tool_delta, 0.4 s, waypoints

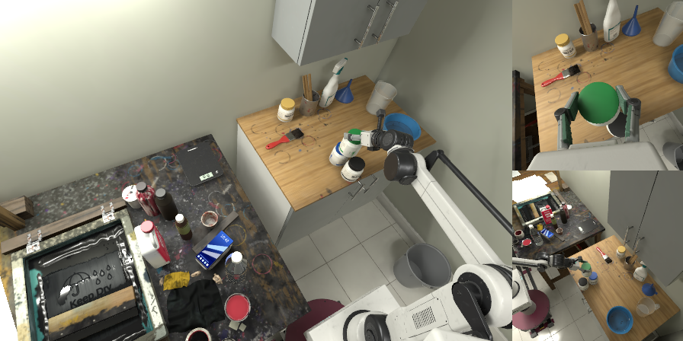R 477 857 744, -17 69 70, 97 0 23, 69. Base. Camera 1101, 6 84 54, 100 -7 0

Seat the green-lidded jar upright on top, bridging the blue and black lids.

R473531523498500501490 B500500500
